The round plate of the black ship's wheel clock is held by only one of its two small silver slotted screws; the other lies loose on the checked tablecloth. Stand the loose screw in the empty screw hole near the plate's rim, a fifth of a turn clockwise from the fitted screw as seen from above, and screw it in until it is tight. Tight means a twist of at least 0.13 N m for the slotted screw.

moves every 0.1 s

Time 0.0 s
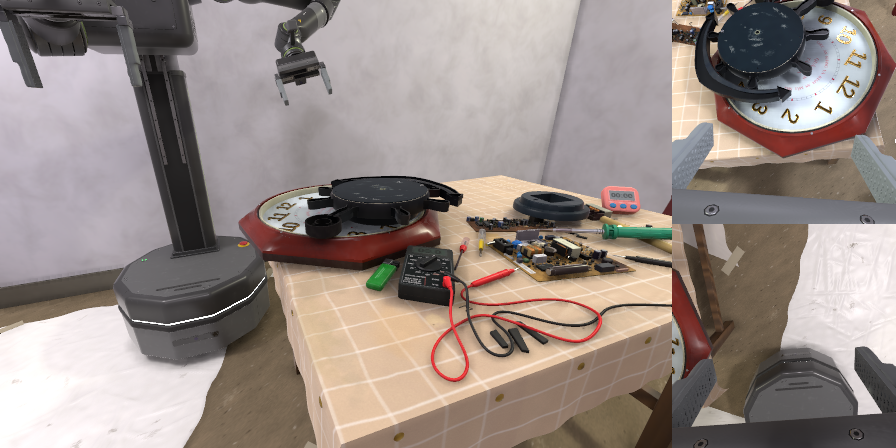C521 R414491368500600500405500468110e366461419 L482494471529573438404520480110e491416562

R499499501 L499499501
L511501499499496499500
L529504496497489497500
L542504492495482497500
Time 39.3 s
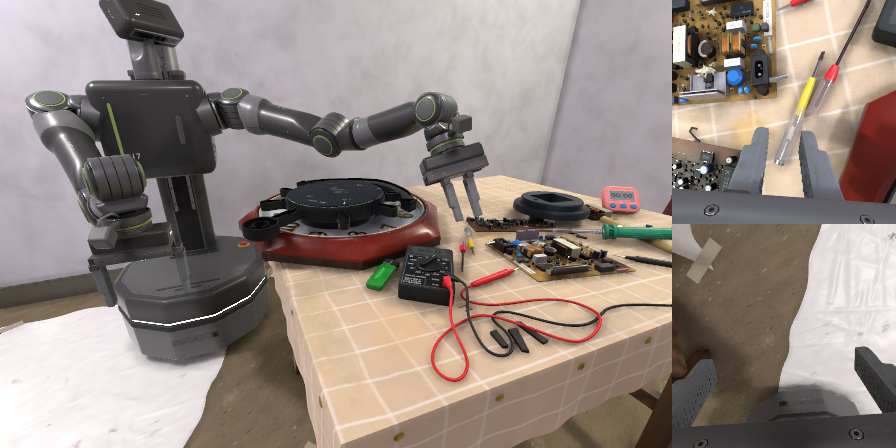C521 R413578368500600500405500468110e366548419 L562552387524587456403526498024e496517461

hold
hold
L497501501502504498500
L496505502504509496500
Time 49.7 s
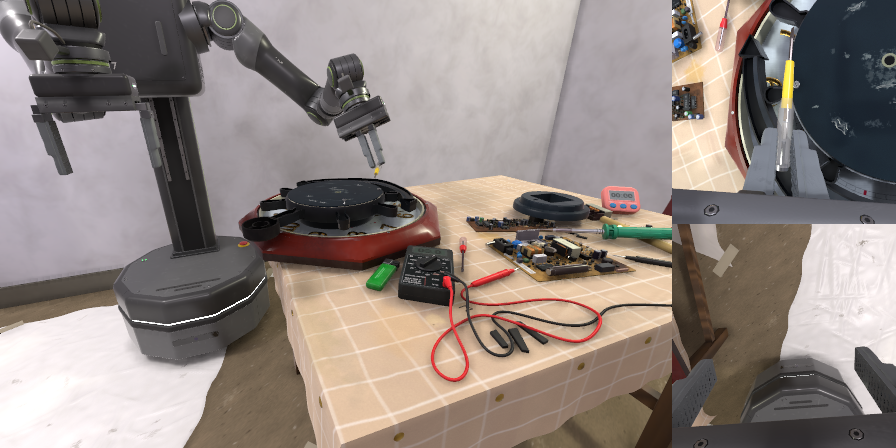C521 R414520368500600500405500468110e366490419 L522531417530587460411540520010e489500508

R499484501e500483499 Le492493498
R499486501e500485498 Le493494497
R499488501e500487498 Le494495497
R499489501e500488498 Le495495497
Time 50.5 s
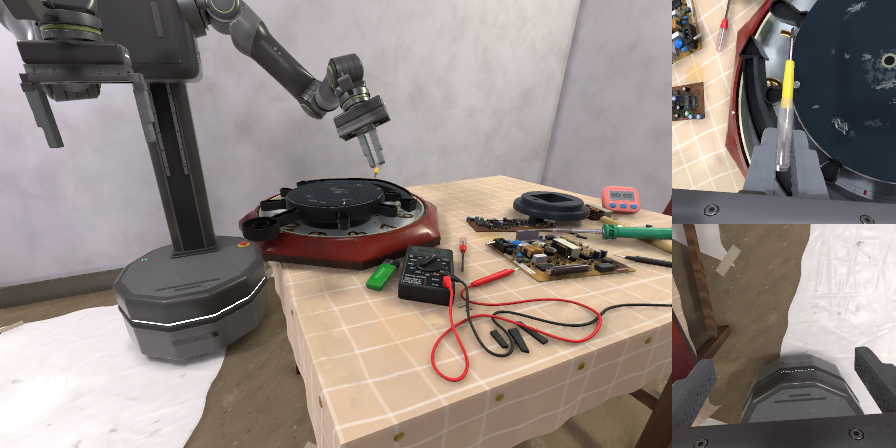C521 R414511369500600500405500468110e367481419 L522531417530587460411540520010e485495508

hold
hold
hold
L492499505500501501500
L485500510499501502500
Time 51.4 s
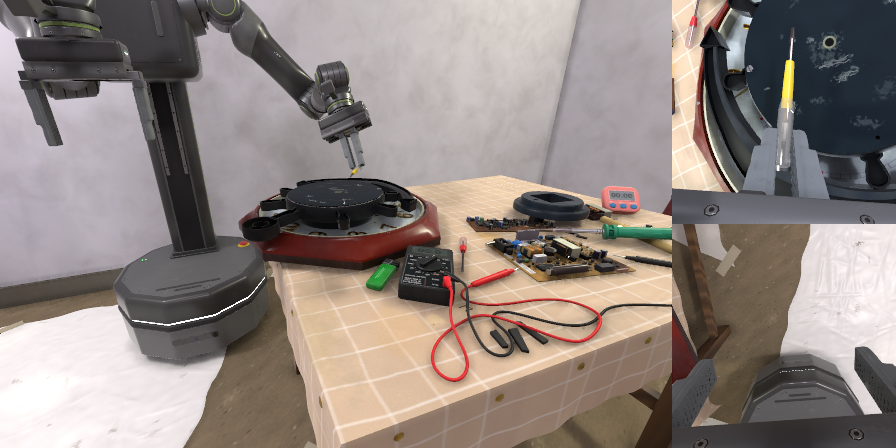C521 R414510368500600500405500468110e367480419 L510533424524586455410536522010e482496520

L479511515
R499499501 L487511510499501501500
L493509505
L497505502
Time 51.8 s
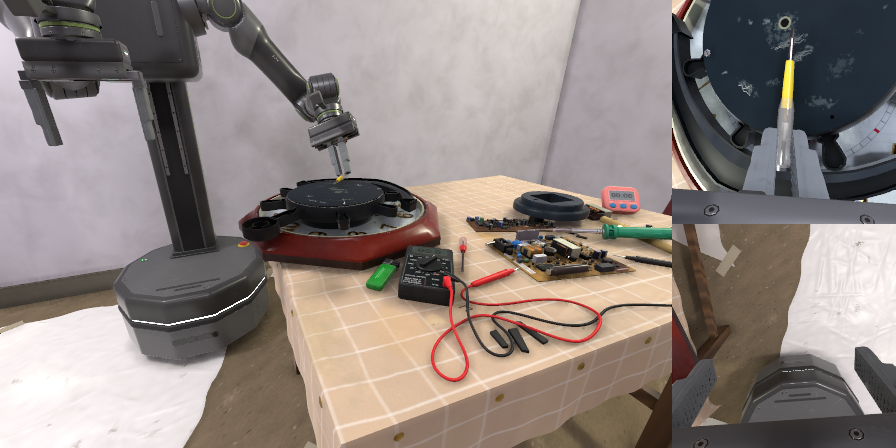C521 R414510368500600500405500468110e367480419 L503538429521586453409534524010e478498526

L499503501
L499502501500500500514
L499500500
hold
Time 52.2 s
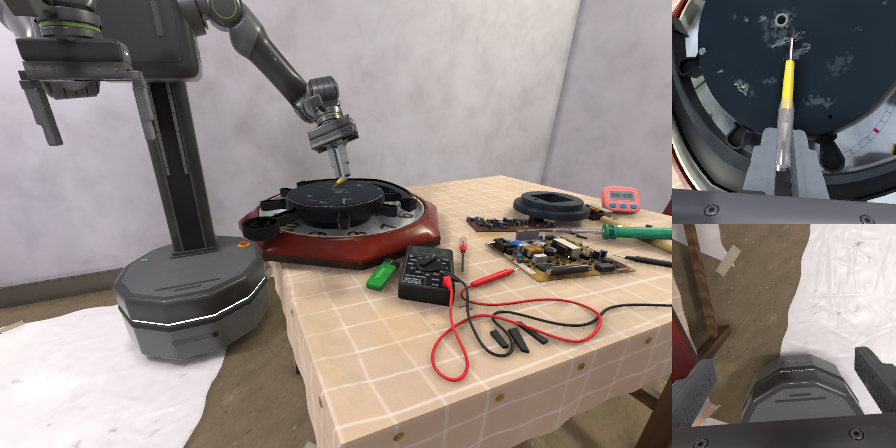C521 R414510369500600500405500468110e367480419 L503539429520586453409534524010e477499526

hold
hold
hold
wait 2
L499498501497502505500
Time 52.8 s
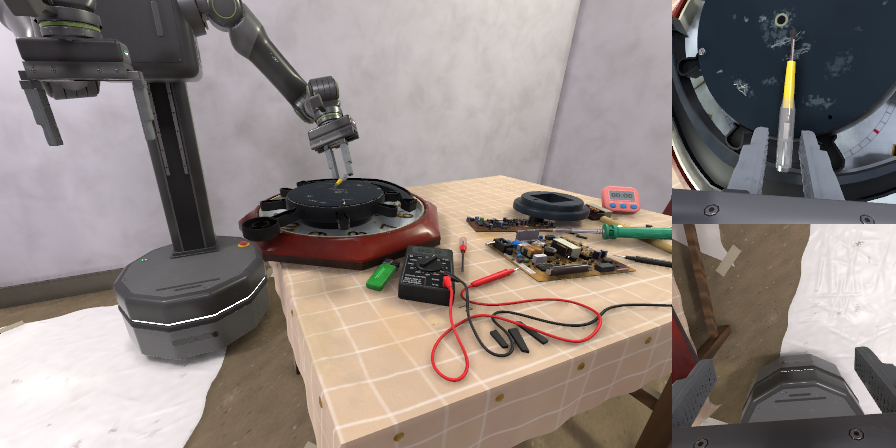C521 R414510369500600500405500468110e367480419 L503539429520586453409534524024e477499526

L499497501493503511500
L499497502489504515500
L499497502486504518500
L499498502485504518500
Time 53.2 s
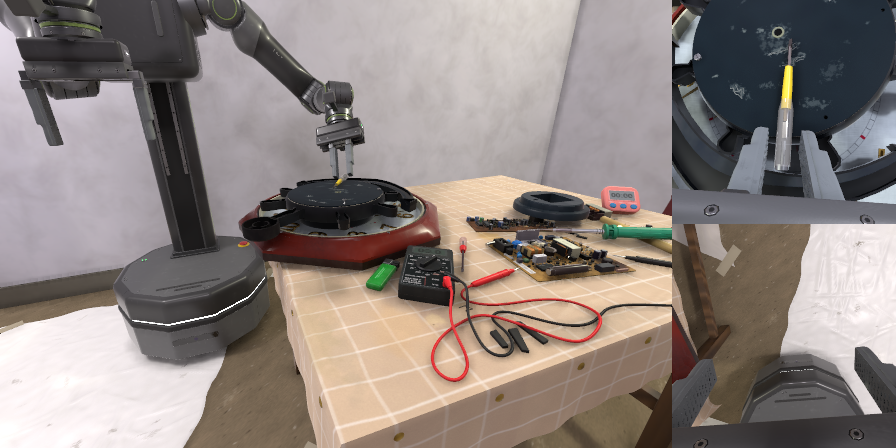C521 R414510369500600500405500468110e367480419 L503539429500580440405518525024e482491533

L500499502485503517500
L500501502484501515500
L500502501484500513500
L499502501487500510500
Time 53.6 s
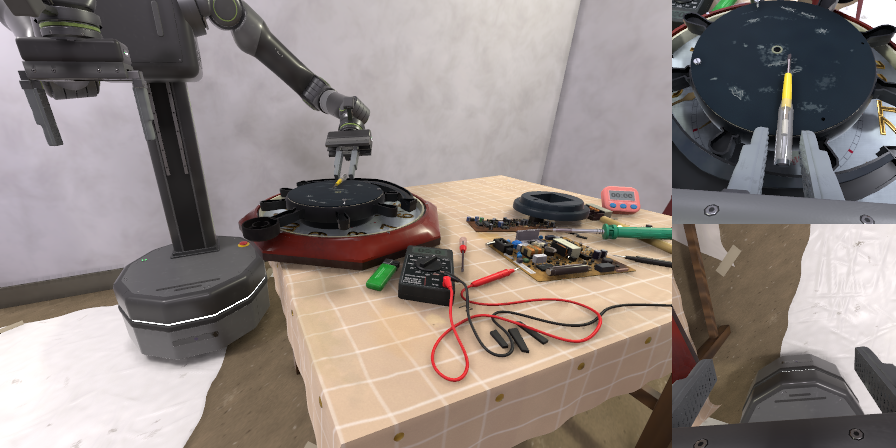C521 R414510369500600500405500468110e367480419 L503540430482561422403503524024e482490537

L499502501490500506500
L499502501493500503500
L499501501496500502497
L499500501498500501496
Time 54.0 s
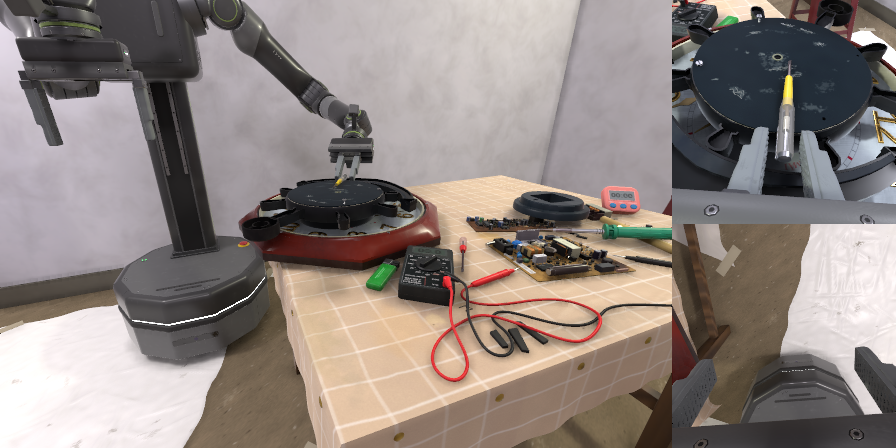C521 R414510369500600500405500468110e367480419 L504541430479550416403500524024e480492537

L498499500
hold
hold
L499498501500501500497
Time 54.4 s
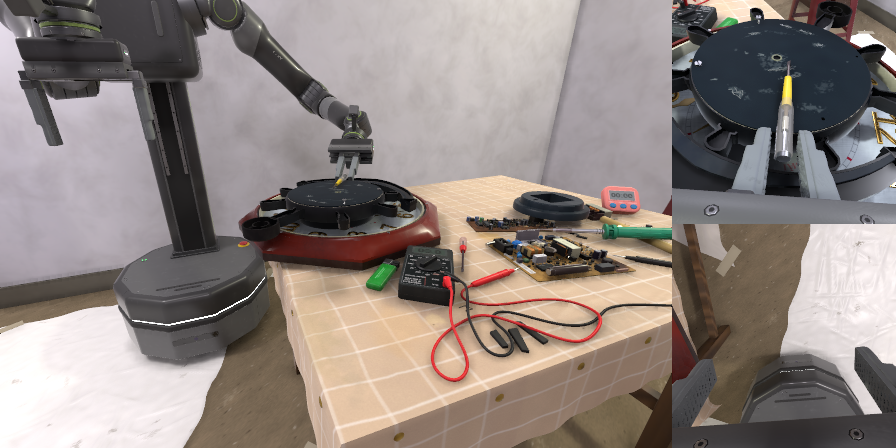C521 R414510368500600500405500468110e367480419 L503541430479550416403500524020e480492537

hold
L500499500500500500497
hold
L499499500500500500497
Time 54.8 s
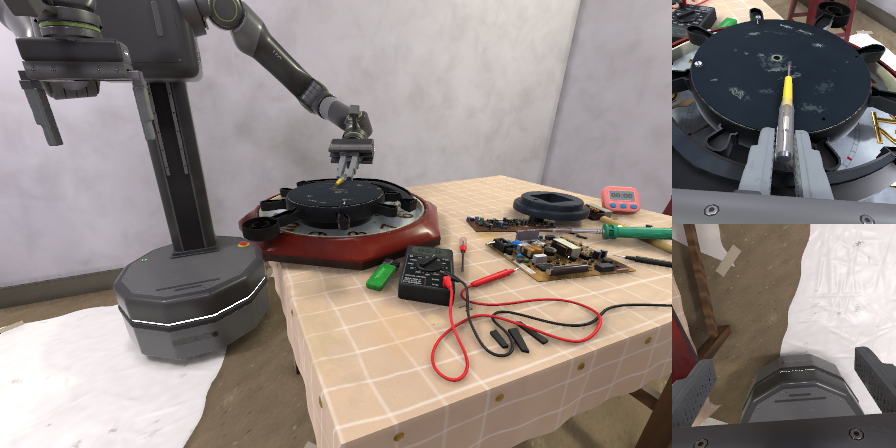C521 R414510368500600500405500468110e367480419 L504541430478550416403500525014e480492537

hold
hold
L499497501500500499500
L499490500500500498500
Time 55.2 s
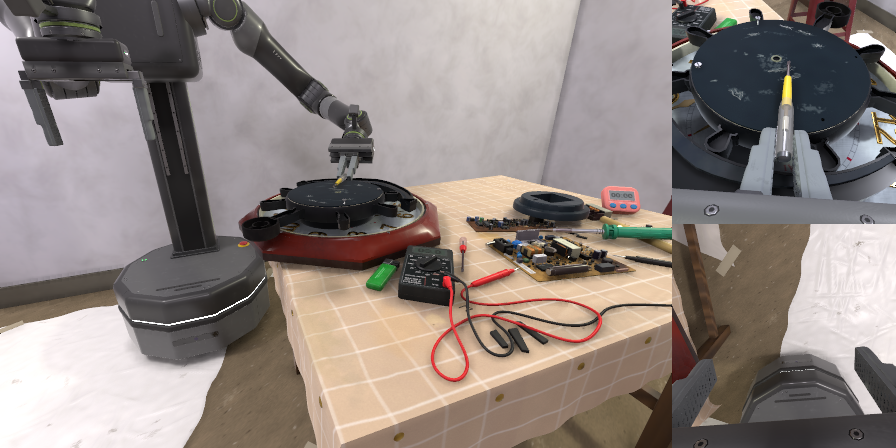C521 R414510368500600500405500468110e367480419 L504540430479550416403500525013e480492537

L498481498500502495500
L498472493501507484500
L497466487501511474500
L496468483501514469500
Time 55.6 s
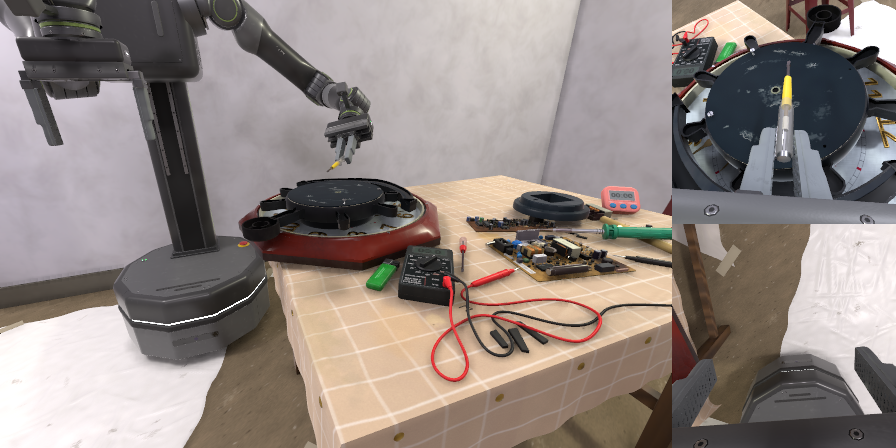C521 R414510369500600500405500468110e367480419 L503528425484557420411526537013e485486538

L497475483502516468500
L497481483503518468500
L497484483504518468500
L497486483505519469500
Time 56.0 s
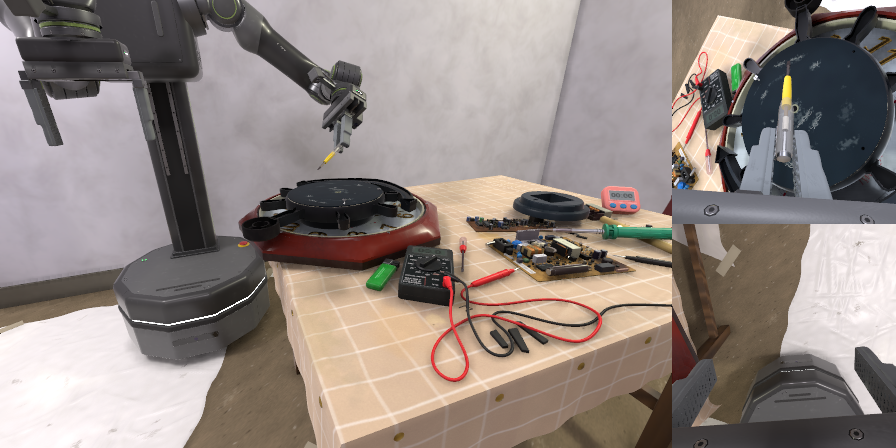C521 R414510368500600500405500468110e367480419 L502521418494569428446559560013e489485530

L497487483506520470500
L497488483507520470500
L496489483507521471500
L496490484508522472500
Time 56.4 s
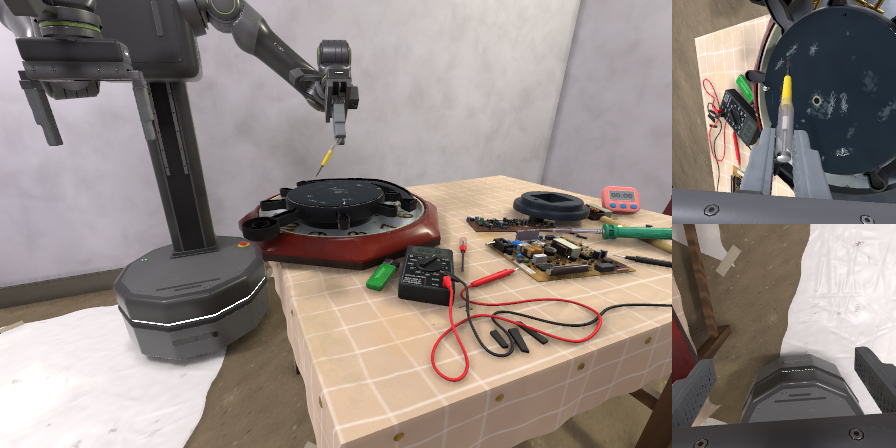C521 R414510368500600500405500468110e367480419 L502516410505578437497563577013e488490517

L497490484509522473500
L497491483510522473500
L497491483512523474500
L497492484513523475500
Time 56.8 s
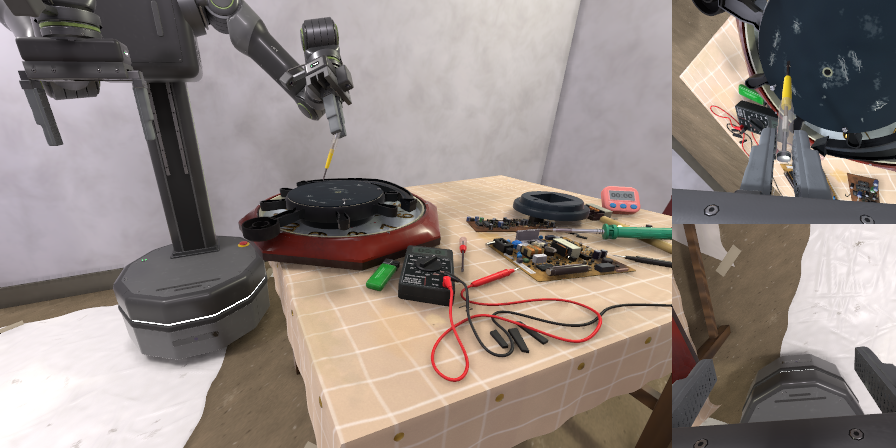C521 R414510368500600500405500468110e367480419 L501512402517584448546540579013e483495499

L497494484513524476500
L497498484514524477500
L497502486514522479500
L497505491509515486500
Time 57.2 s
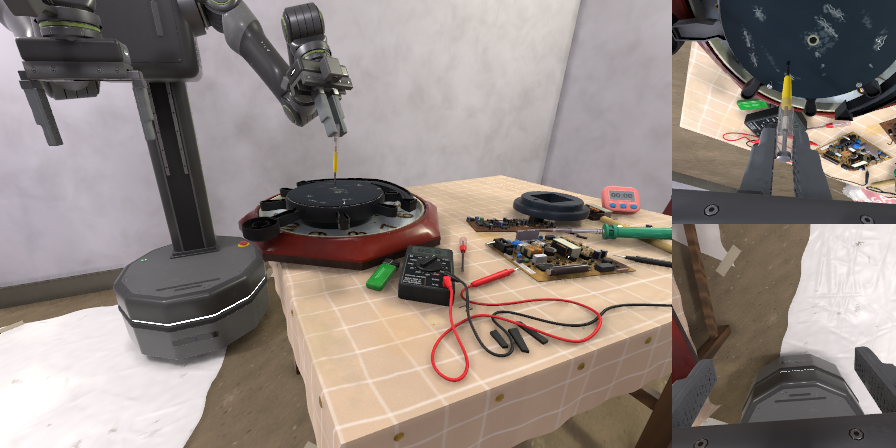C521 R414510368500600500405500468110e367480419 L501513395528587459578505563013e475499483

L498507496504507493500
hold
hold
L499499501500500500500
hold
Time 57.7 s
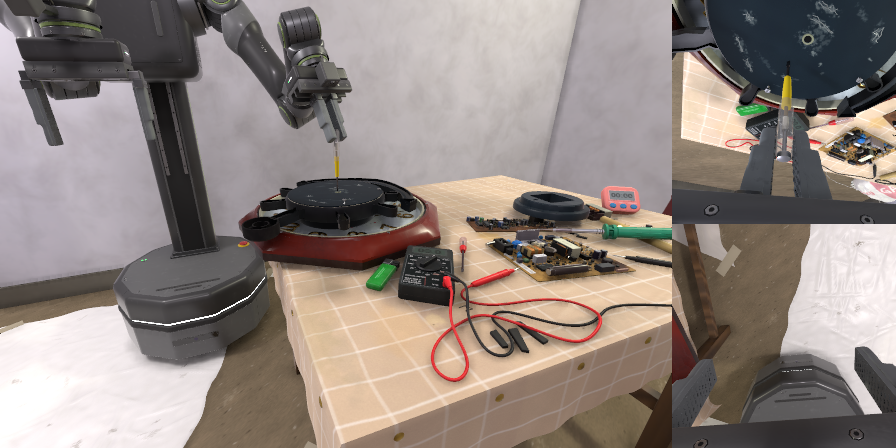C521 R414510369500600500405500468110e367480419 L501515395530587460580500560013e473500481

hold
L499503500
L499507500
L499506501
L499504501
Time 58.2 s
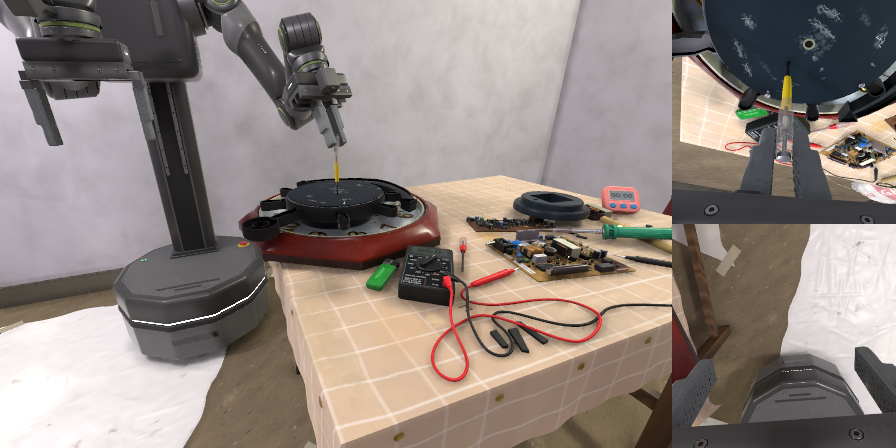C521 R414510368500600500405500468110e367480419 L501517395530587460580500560013e472501482

L499503501503500502500
L499504501506500504500
L499506502510500507496
L499508503514500509509
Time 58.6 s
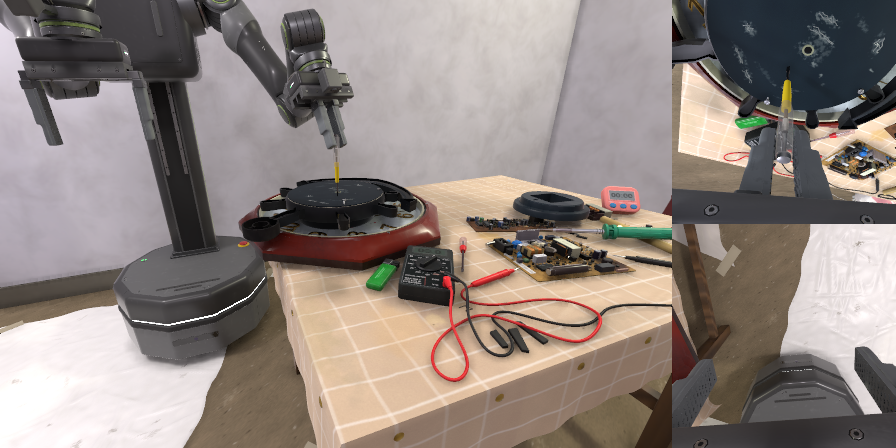C521 R414510369500600500405500468110e367480419 L500518395525591467580500560013e473499478

L498509502515500510500
L498509503515500510500
L498509503515500510500
L497511505516499511500
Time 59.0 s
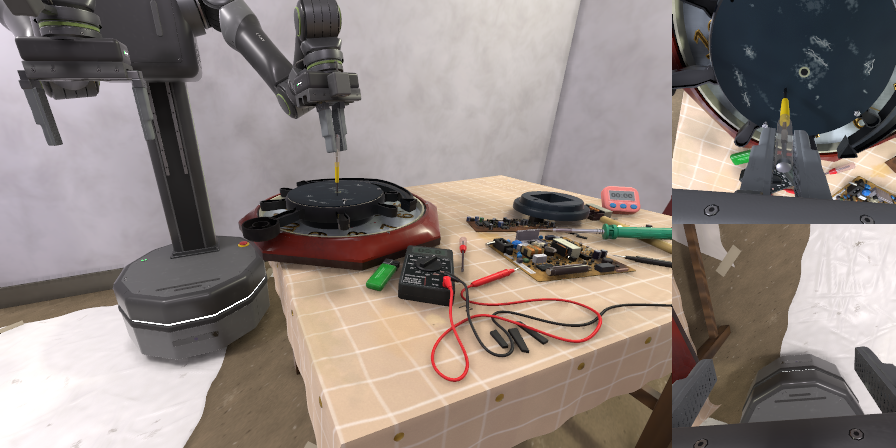C521 R414510369500600500405500468110e367480419 L500521395510599487580500560012e475492468

L498506502512500508497
R498498501 L498500501508500505500
L498498502504500503500
hold
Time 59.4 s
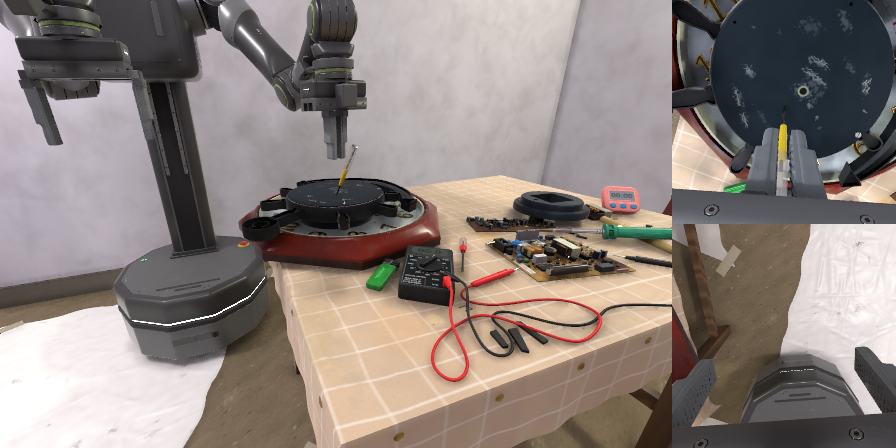C521 R414510368500600500405500468110e367480419 L500523396500600500580501560009e475488462

L500499501500500500497
hold
L499498500500500499497
hold
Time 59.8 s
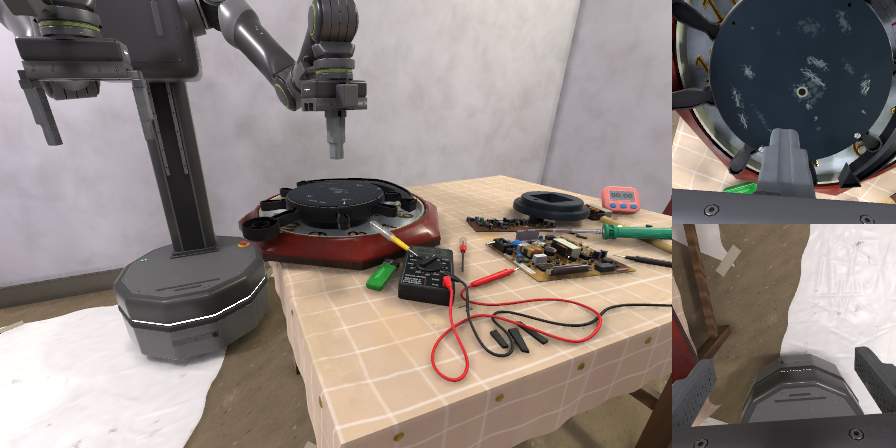C521 R414510368500600500405500468110e367480419 L500523396500600500580500560000e475488462

hold
hold
hold
hold
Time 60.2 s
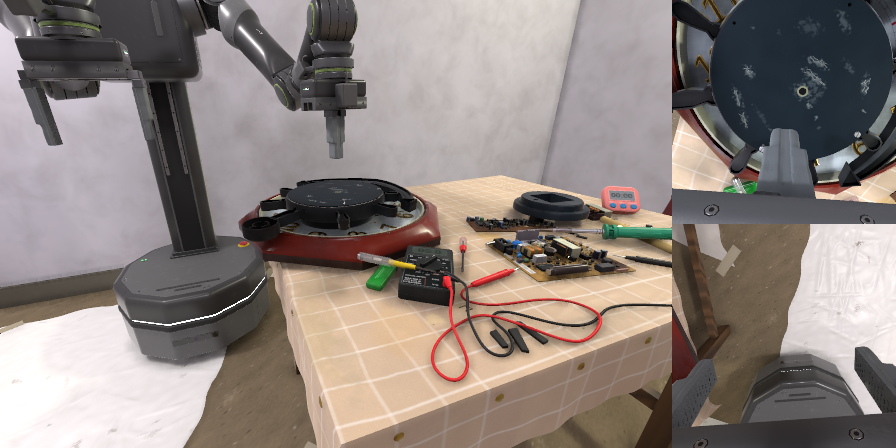C521 R414510368500600500405500468110e367480419 L500523396500600500580500560000e475488462

hold
hold
hold
hold
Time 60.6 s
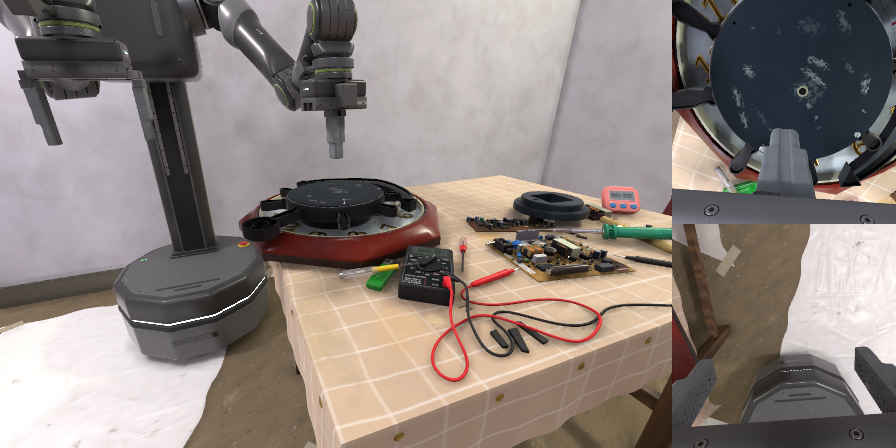C521 R414510368500600500405500468110e367480419 L500523396500600500580500560000e475488462

hold
L499494494498509498522
L500489487495519496500
L500484480494528494500
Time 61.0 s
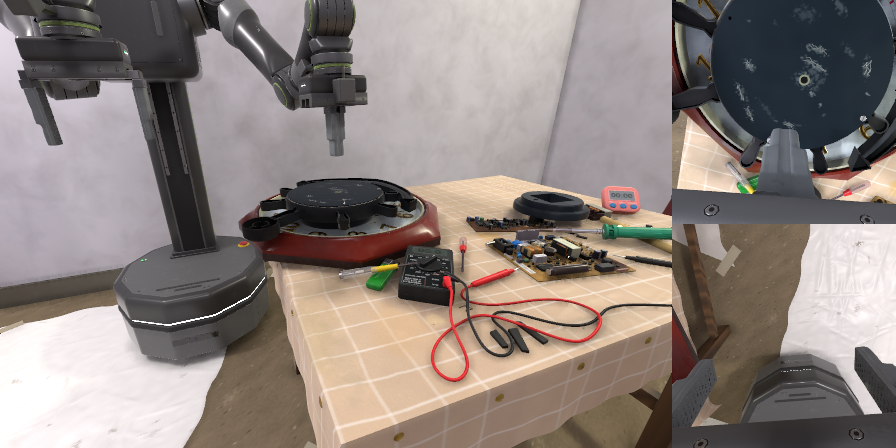C521 R414510368500600500405500468110e367480419 L500521393503600496588499548000e474487461

L500481476494535491500
L501479474495538489500
L501480474497538488500
L501480474500537486500
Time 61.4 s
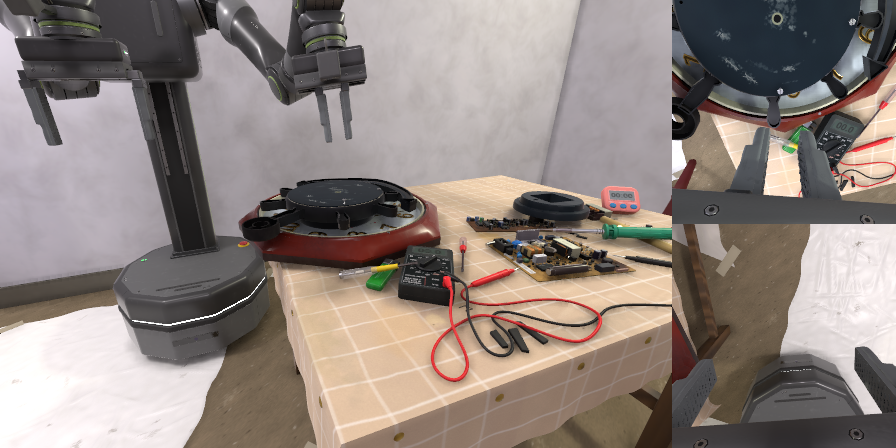C521 R414510368500600500405500468110e367480419 L501513381513598486599486495022e472484455

L501480475502537485500
L501480476504537484500
L501481476506536483500
L501481476509535482500
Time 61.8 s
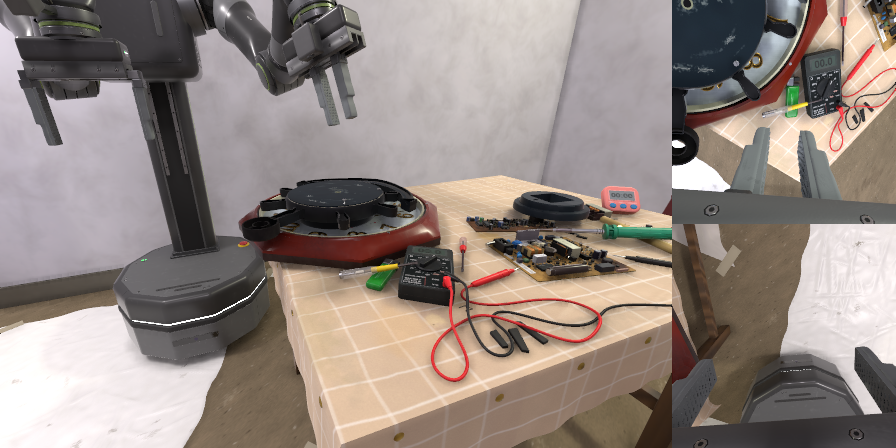C521 R414510368500600500405500468110e367480419 L503505370526595481575468443022e468478446

L501480476511534482500
L501481477513533482500
L501482478515532482500
L502482479518531482500
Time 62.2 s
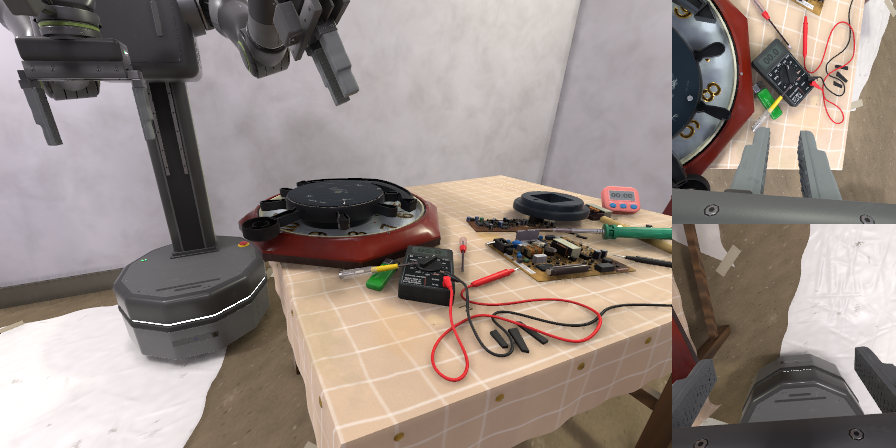C521 R414510368500600500405500468110e367480419 L505497359542589484528471409022e461469436

L501482480519529483500
L500485484516523486500
L500489489512516490500
L500493494509510493500
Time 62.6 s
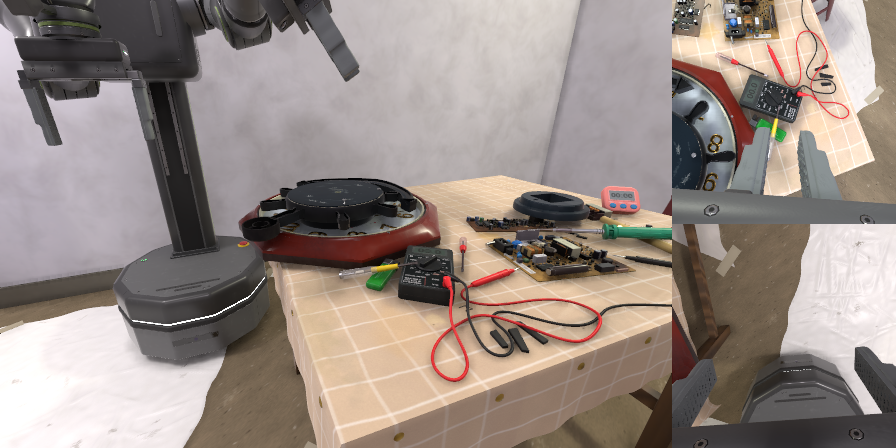C521 R414510368500600500405500468110e367480419 L506491351554583489490494401022e456457427

L499495497506507496500
hold
L499498502500501499500
hold
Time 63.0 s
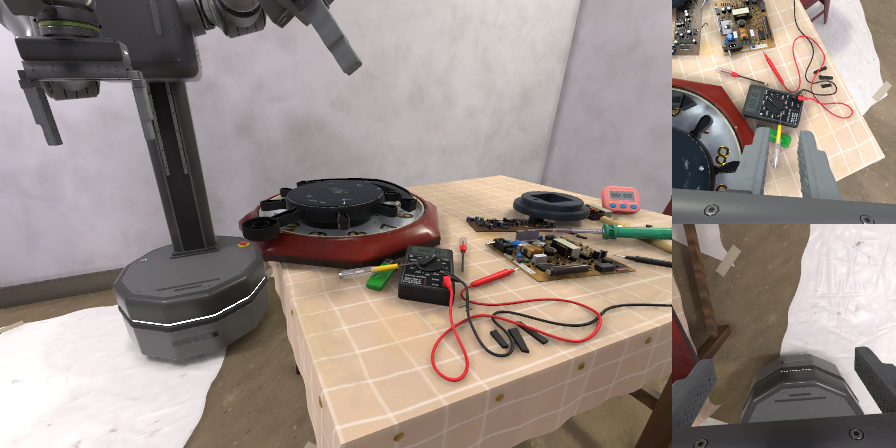C521 R414510368500600500405500468110e367480419 L506490350556582491483500401022e454454426

hold
hold
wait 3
L498498504
hold
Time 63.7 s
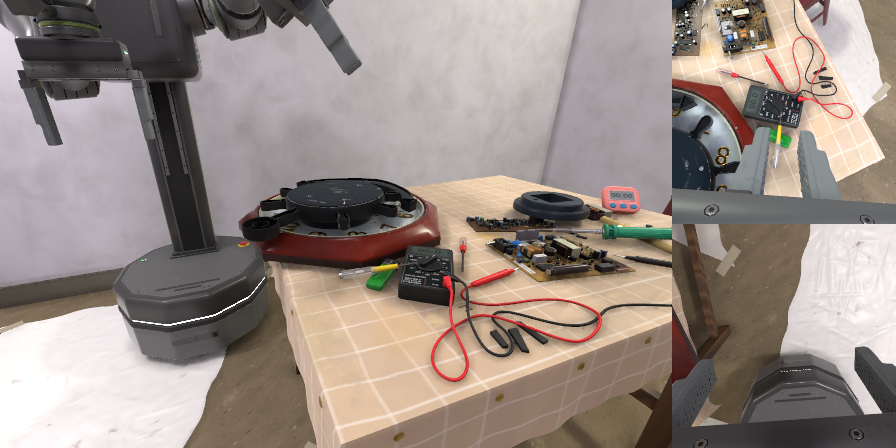C521 R414510368500600500405500468110e367480419 L506490350557582490483500401022e454454426

L499499503
hold
R499500501 L499499502
R499504501e499502497 L498503502e498497497
R498509501e499508497 L498508502e498503497
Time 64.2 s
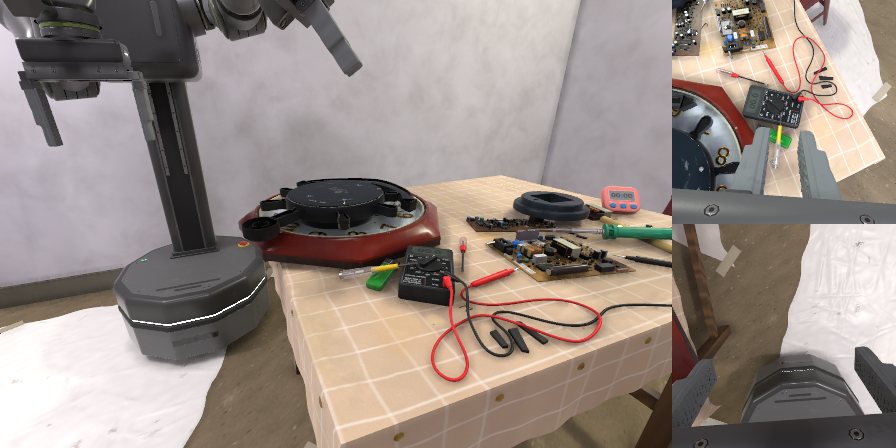C521 R414511368500600500405500468110e367481419 L506491350557582490483500401022e454455426

R498513501e499513497 L498513502e499509498
R499517501e499516497 L499516502e499513498
R499521501e499518498 L499520503e499516498
R499524501e499519498 L499523503e499516498
